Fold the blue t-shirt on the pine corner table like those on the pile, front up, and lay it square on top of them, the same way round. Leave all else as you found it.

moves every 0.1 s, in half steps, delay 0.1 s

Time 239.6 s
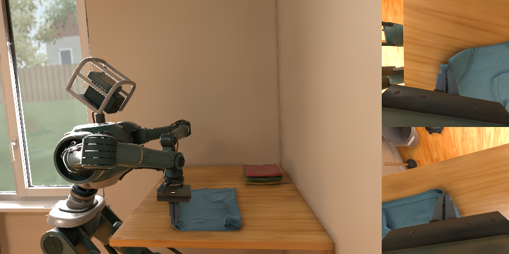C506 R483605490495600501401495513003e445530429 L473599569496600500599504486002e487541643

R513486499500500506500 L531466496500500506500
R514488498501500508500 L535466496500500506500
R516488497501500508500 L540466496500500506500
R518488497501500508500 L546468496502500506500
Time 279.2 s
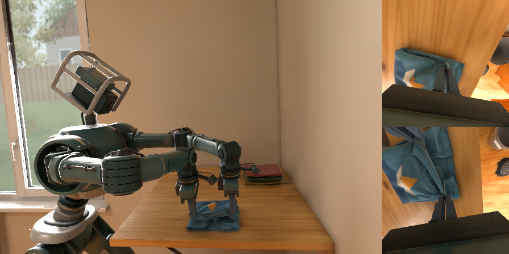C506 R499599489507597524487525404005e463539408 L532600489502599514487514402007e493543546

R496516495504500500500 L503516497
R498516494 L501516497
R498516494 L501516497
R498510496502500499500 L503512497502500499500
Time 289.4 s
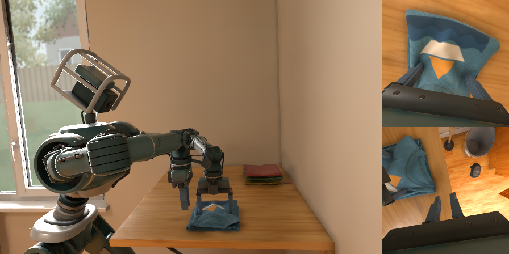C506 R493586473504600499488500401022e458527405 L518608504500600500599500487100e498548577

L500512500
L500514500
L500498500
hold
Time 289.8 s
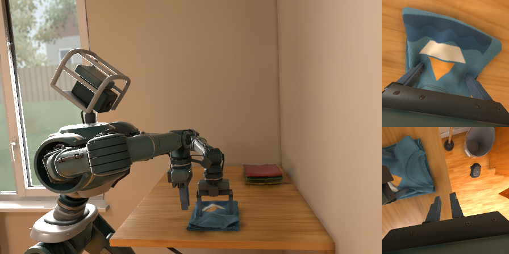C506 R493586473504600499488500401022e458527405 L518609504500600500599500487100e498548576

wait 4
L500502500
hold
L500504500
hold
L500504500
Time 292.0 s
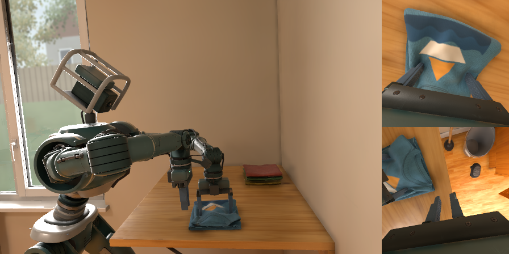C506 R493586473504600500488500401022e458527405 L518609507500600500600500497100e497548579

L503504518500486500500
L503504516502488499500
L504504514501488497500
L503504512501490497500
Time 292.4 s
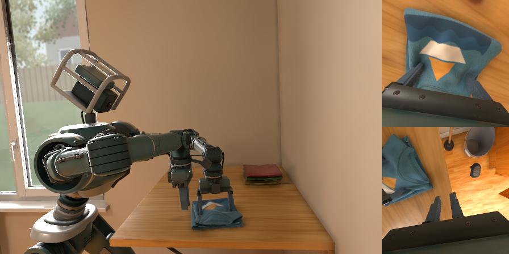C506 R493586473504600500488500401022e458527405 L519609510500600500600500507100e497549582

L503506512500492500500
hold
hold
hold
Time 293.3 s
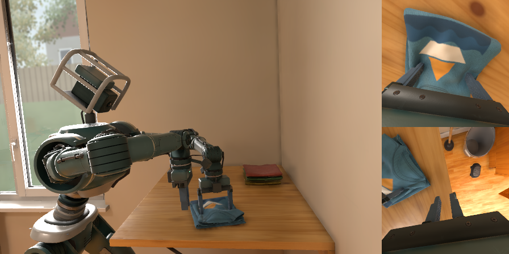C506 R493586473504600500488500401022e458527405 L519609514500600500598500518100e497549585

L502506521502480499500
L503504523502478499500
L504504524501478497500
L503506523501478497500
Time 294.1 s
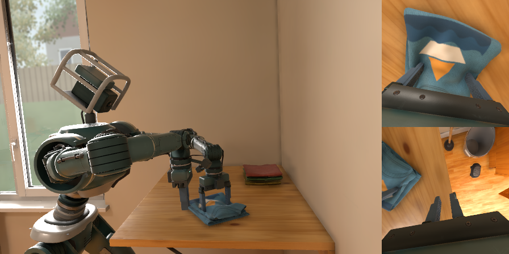C506 R493586473504600500488500401022e458527405 L520609522500600500588500548100e495549593

L503504527502474499500
L503506527502472499500
L503504527502472499500
L502504530502472499500
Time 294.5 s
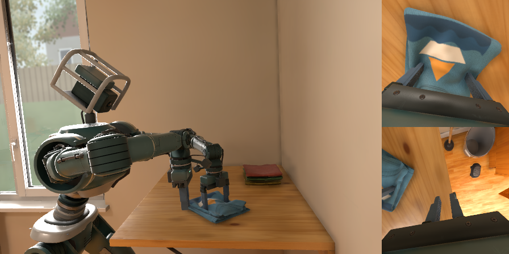C506 R493586473504600500488500401022e458527405 L520609528500600500576500565100e494550598

L502506530502472499500
L503506529502472499500
L503504529502472499500
L504504531502470499500
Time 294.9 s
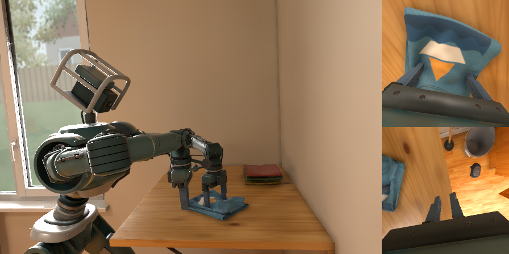C506 R493586473504600500488500401022e458527405 L521609532500600500563499578100e492550601

L504504531502470499500
L504504531501470497500
L502504532499470498500
L502504532500470500500
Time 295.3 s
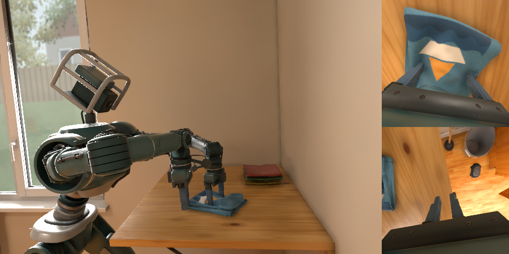C506 R493586473504600500488500401022e458527405 L521609538501600500545499589100e490550606

L502506532503468501500
L502504532502468499500
L502504532502468499500
L502506532500470500500
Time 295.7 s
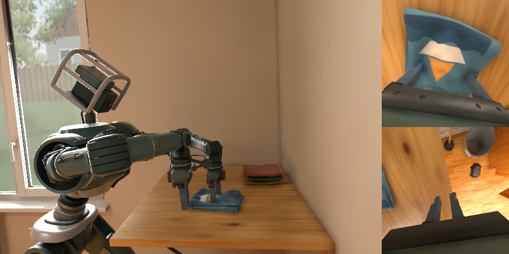C506 R493586473504600500488500401022e458527405 L522609544501600500524500597100e488551611

L502504532500470500500
L503504533502468499500
L503504533503468501500
L502504532501468502500
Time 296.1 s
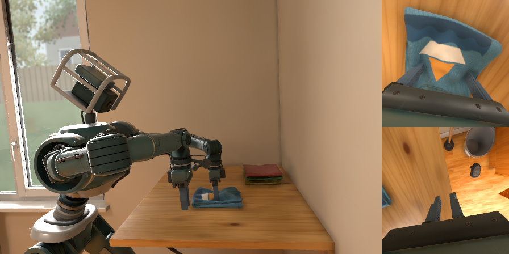C506 R493586473504600500488500401022e458527405 L522609550501600500502500600100e485551615

L502506532500468500500
L502504530502470499500
L502504530502470499500
L502506530500470500500
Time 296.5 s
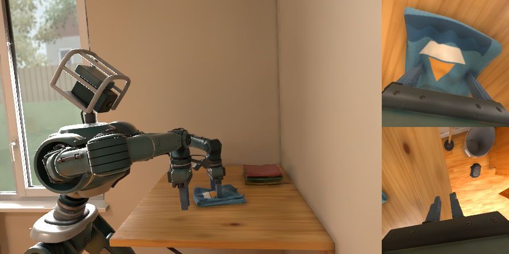C506 R493586473504600500488500401022e458527405 L523609556501600500481500598100e482551619

L502504532500470500500
L502504532501470502500
L502506530503470501500
L503504529502470499500
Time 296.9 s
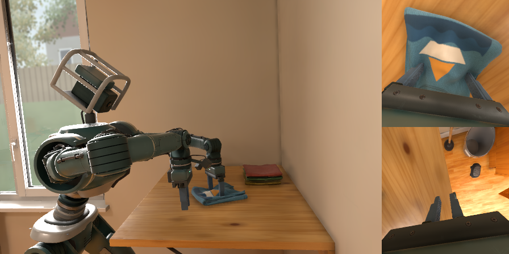C506 R493586473504600500488500401022e458527405 L523609562501600500460500592100e479552623

L503504529500472500500
L502506530500472500500
L501506528501472502500
L503504527501472502500
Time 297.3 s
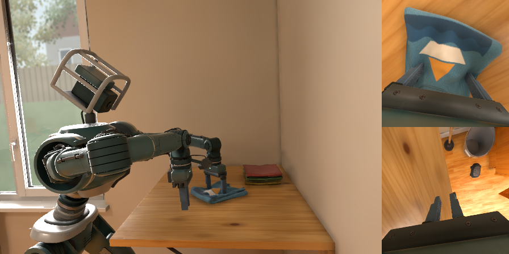C506 R493586473504600500488500401022e458527405 L523609568501600500441500581100e476552627

L503504527500474500500
L501506528502474499500
L500506526502476499500
L501504523501476502500
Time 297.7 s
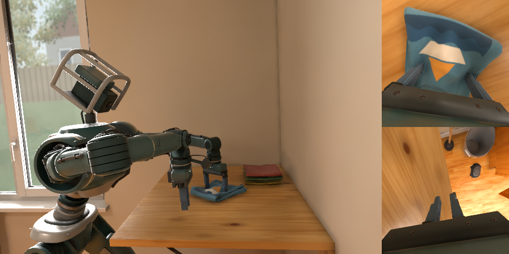C506 R493586473504600500488500401022e458527405 L524609572501600501429501570100e474552629

L502504525501476502500
L502506525500476500500
L501506523500478500500
L500504522500478500500
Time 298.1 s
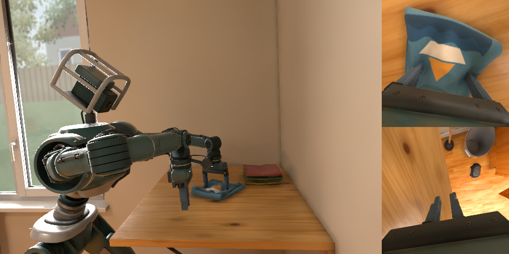C506 R493586473504600500488500401022e458527405 L524609577501600500418501557100e472552631

L502504521500480500500
L502504521500480500500
L501506519503480501500
L501506517503484501500
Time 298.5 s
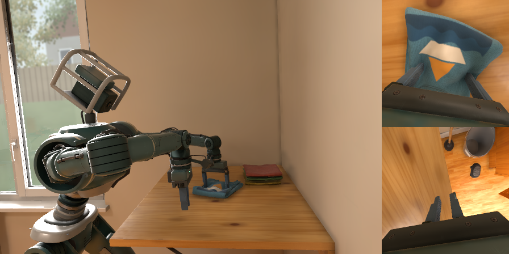C506 R493586473504600500488500401022e458527405 L525609581501600500411501545100e470552632

L500504511500492500500
L499504507500496500500
hold
hold
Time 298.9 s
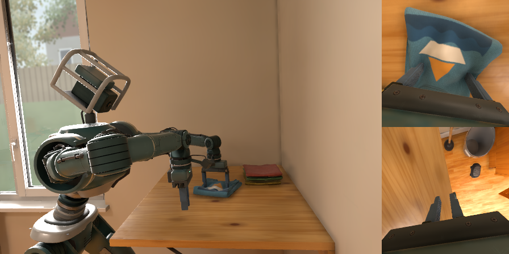C506 R493586473504600500488500401022e458527405 L525609582501600501408501540100e469551633

L501506502
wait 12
L500504504
L499504509500496500500
L499506513500494500500
L499506513501494502500
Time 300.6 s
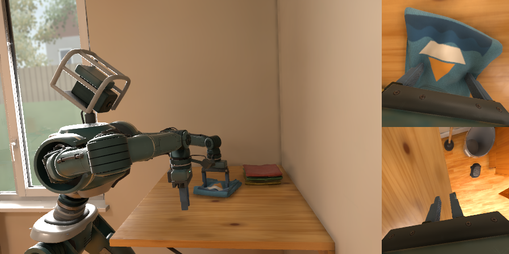C506 R493586473504600500488500401022e458527405 L525609583501600501408501539100e469551633

L498506516501492502500
L500506520500490500500
L499504522500490500500
L499506524501490502500
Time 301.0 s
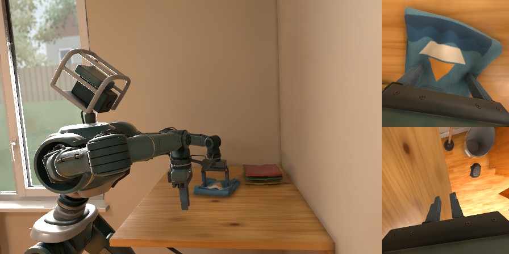C506 R493586473504600500488500401022e458527405 L524609585501600500406501534100e467551635

L500506526501490502500
L501504528501488502500
L500506530500486500500
L500506530500486500500
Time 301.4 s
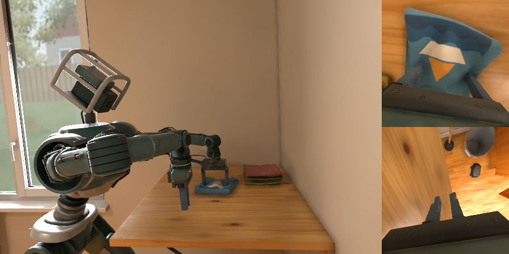C506 R493586473504600500488500401022e458527405 L524609591500600500403500526100e464551637

L501504532501488502500
L502504536501488502500
L503506538501490502500
L503506538501492502500
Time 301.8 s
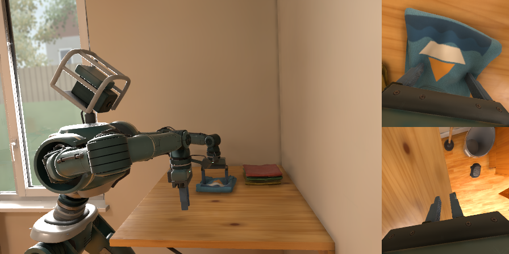C506 R493586473504600500488500401022e458527405 L525609596500600500402500518100e462551638

L503504538502494499500
L501506539502494499500
L502506540
L504504540501496502500
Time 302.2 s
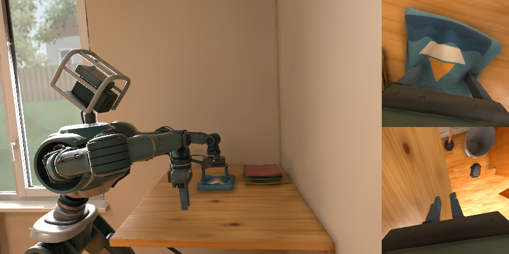C506 R493586473504600500488500401022e458527405 L525609604500600500401500513100e459550640

L506506539501494502500
L506506539
L503504538501496502500
L503504538501496502500
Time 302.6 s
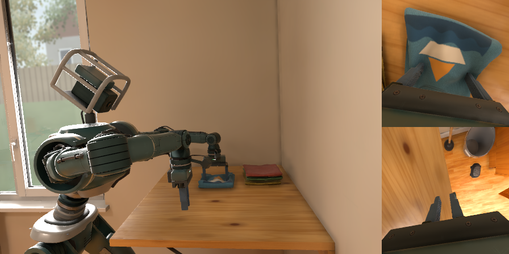C506 R493586473504600500488500401022e458527405 L527609611500600500401500511100e458550641

L504506535500496500500
L505506533502496499500
L504504531503496501500
L503504529
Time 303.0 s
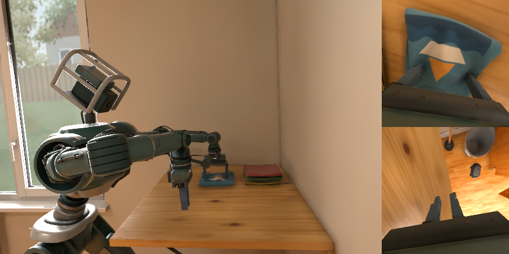C506 R493586473504600500488500401022e458527405 L527609618500600500400500508100e456550642

L504506524
L502506521500498500500
L501504517
hold
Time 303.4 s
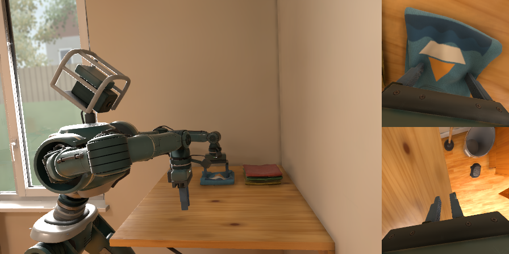C506 R493586473504600500488500401022e458527405 L528609622500600500400500507100e456550642

L500506504
hold
R500500500500500500528
R501500502500502500500 L499500503
R503500501500504500500 L499494503501498502500
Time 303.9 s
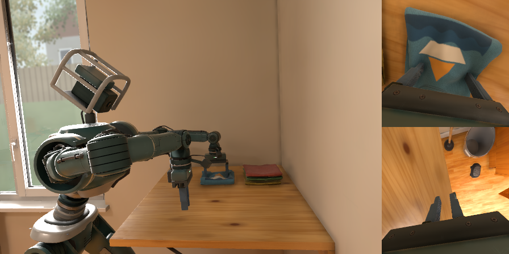C506 R493586473504600500488500401022e458527405 L528609623500600500400500506100e456550642

R504500500501506502500 L499484503
R504500498501508502500 L501472502
R504500500499508503500 L503464501
R504500500499508503500 L500460500
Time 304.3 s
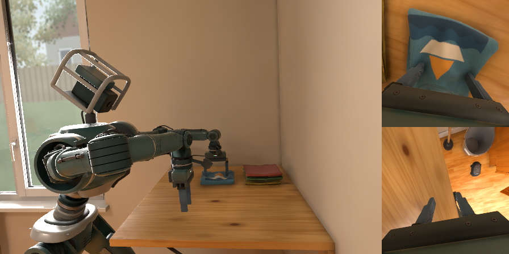C506 R494586473503600500484500401050e458527406 L528606623499600500400499505100e456549642

R506502500501510502500 L502468499500506500500
R506502498501512502500 L504480498500516500500
R506500500499512503500 L506490498500522500500
R506500500499512503500 L506492498500524500500
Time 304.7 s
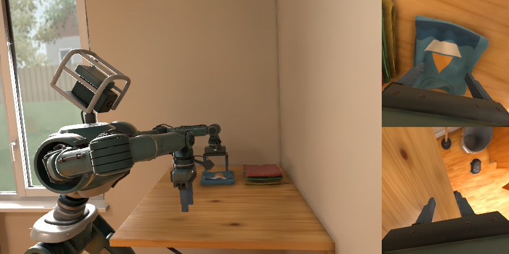C506 R495586473501600500475500403050e460527407 L529599623499600500401499513100e456548642

R506500500501514502500 L506492500500526500500
R506502500501516502500 L507492497500528500500
R509502501499516503500 L507492497501528502500
R509502501500516504500 L507492497501528502500
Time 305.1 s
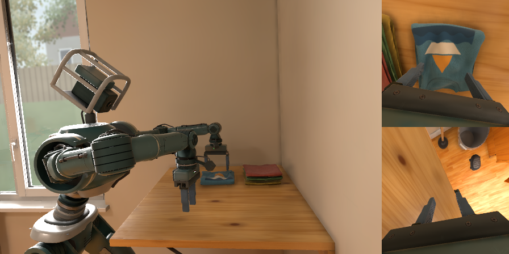C506 R496586473499600500466499406050e460527407 L530597623500600500404500530100e457548641

R509500501502516504500 L506492500498530501500
R509500501502518504500 L506492500498532501500
R509500501499518503500 L507492497500532500500
R509502501499520503500 L507492497500532500500
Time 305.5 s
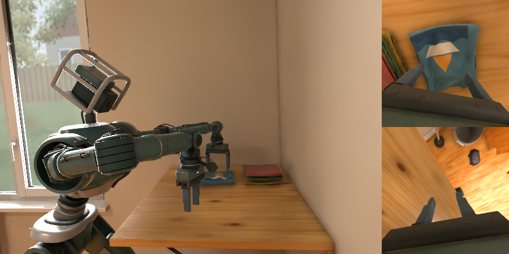C506 R498586473497600500455498411050e461528408 L531596623499600500413499550100e459548640

R509502501500520504500 L507492497498532501500
R511500500502520504500 L507494497498532501500
R511500500502520504500 L507494497500534500500
R511500500500522504500 L508494499500536500500e509490496
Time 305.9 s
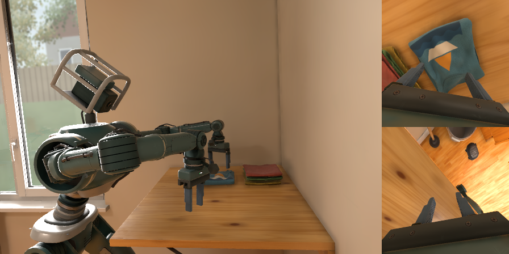C506 R500586473494600500443497418050e462528410 L533594622498600499428500569100e461547639

R511502500500522504500e506494508 L510494498498536501500
R513502499500522504500 L510492498498536501500
R511500500500522504500 L507494497501536502500
R511502500500522504500 L507494497501536502500
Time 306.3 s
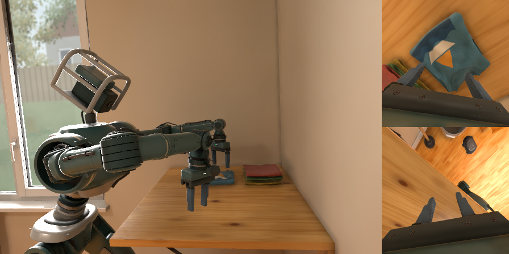C506 R503587473490599502429494430050e464527411 L535592621498600499452500588100e464546638

R512500502502522504500 L509494496498536501500
R512500502502522504500 L510494498498536501500
R511500500500522504500 L508496499498538501500
R511502500500524504500 L509496496498538501500
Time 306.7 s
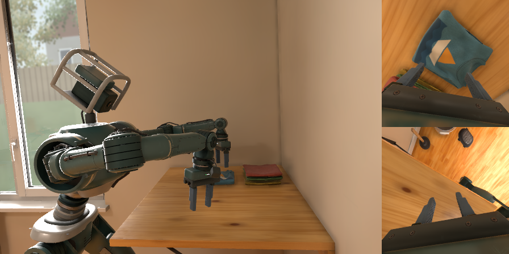C506 R505587473488599504420493441050e465528412 L537591621497600499473501596100e465546637

R513502501500524504500 L509496496498538501500
R513500501500522504500 L507496497498538501500
R511500500500522504500 L508498499499538503500
R511500500502522504500 L510498498499538503500
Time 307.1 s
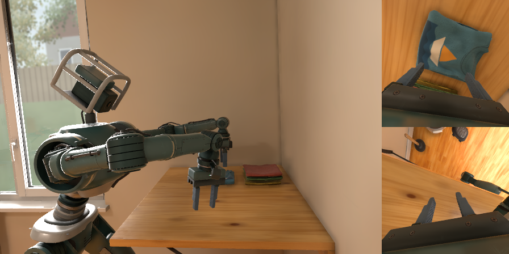C506 R508587473485599506411489455050e466528414 L539591620496600498502502600100e468546635

R513502499502522504500 L509498496498538501500
R512500502500522504500 L507498497498538501500
R510500502500522504500 L508498499498538501500
R512502502500520504500 L510498498498536501500
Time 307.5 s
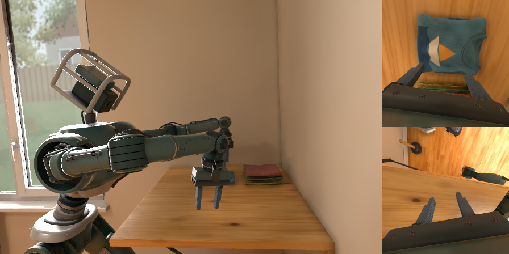C506 R510587473483598509405486473050e467529415 L541590620494600498533504594100e471545632

R511502500500520504500 L507498497496536502500
R511500500499520503500 L507498497496536502500
R511500500501520502500 L509498496498536501500
R510500502502518504500e502494506 L510498498498536501500
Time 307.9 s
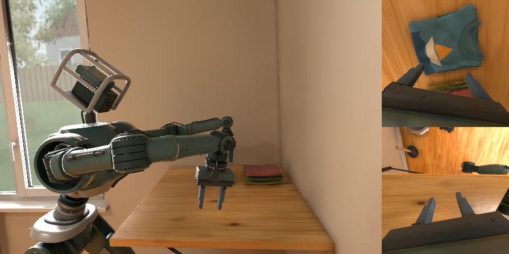C506 R512587473482598511402484485050e468529416 L542590619492600497554506584100e472545631

R509500501502518504500 L508500499497534503500
R509500501499518503500 L508500499497534503500
R509500501499516503500 L507500497496534502500
R509502501501516502500 L507500497496532502500
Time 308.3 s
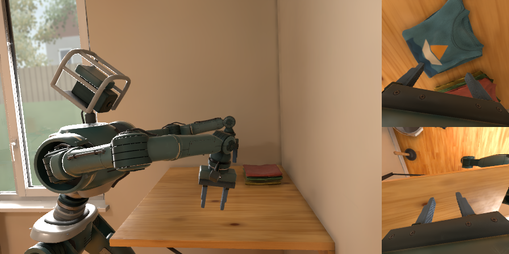C506 R515587474481597515402481500050e468528417 L544590618490599497576509564100e476545627

R509502501502516504500 L507500497496532502500
R509500501502514504500 L507500497498532501500
R507500501499512503500 L507500497498530501500
R507500501499512503500 L506500500496528502500
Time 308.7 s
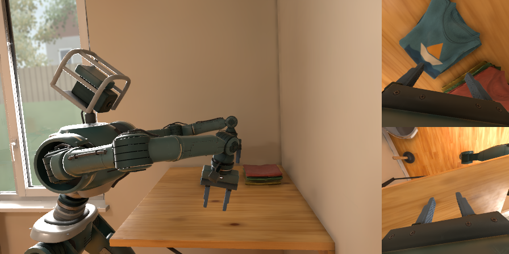C506 R516587474481597517403479510050e469529417 L546589618489599497588511547100e478545626

R506500500501512502500e503500503 L506500500496528502500e509490490
R506500500501510502500 L507500497496528502500
R504500500501510502500 L506500498496528502500
R504500500499508503500 L506500498496526502500
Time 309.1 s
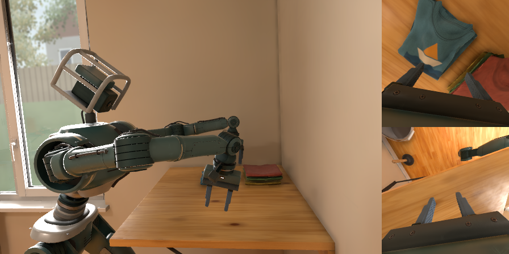C506 R518587474480596519404477518050e469529418 L547589618487599497595513527100e480544623

R504500500500508500500 L506500500496524502500
R504500500500506500500 L506500498496524502500
R502500499500504500500 L504500498498518501500
hold
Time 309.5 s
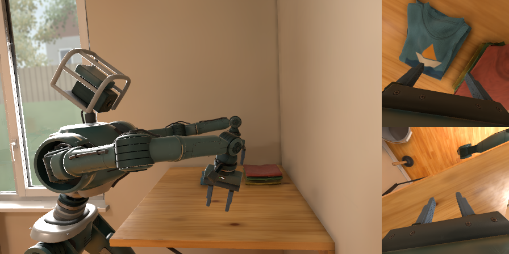C506 R519587474481596520406476524050e469529418 L548590617485599497599515506100e482543620

hold
hold
L500500500500500500500
L500500496 B500501500
L501500491 B500503501
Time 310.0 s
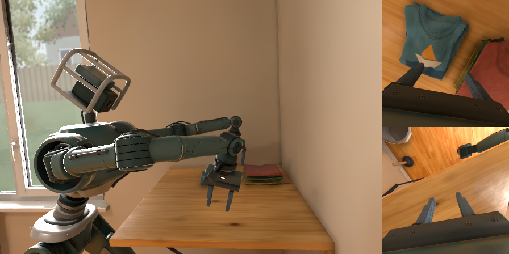C506 R519587474481596520406476524050e469529418 L549589617485599497599515504100e482543620

L500500489 B501505501
L499502487 B501506502
L499502481500502500500 B501507502
L499500477 B501508502
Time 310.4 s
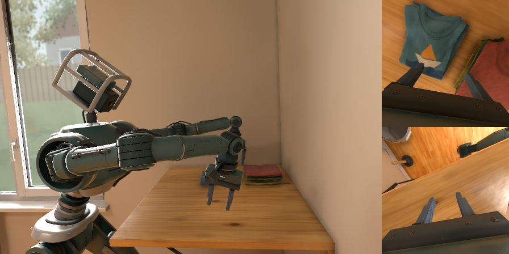C506 R519587477481596520406476524050e470529420 L549590617485599497599515505100e482544622

L499498477 B501510503
L499500472 B501511503
L500500470 B501512503
L499500466500502500500 B501513503
